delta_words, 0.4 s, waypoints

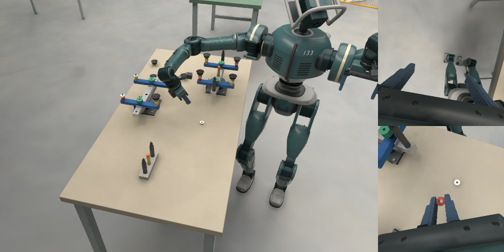R -4 936 1228, 45 87 21, 41 0 -91, 17. L 678 722 1010, 0 100 0, -87 0 49, 110. Base. Camera 1065, 0 67 74, 100 -1 0

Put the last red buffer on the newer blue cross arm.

R left 55 up 23 away 34 cw 25 close 17 B500500500
